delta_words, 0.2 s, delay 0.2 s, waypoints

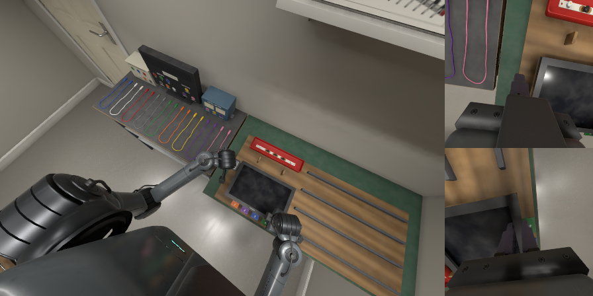R 226 786 -62, 0 100 0, -49 0 -87, 17. L 42 747 210, 12 97 22, 87 0 -50, 0. Base. Camera 868, 0 93 36, 100 0 0

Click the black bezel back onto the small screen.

R down 6 tipaway 0 close 16 L right 89 near 5 ccw 1 B500500501
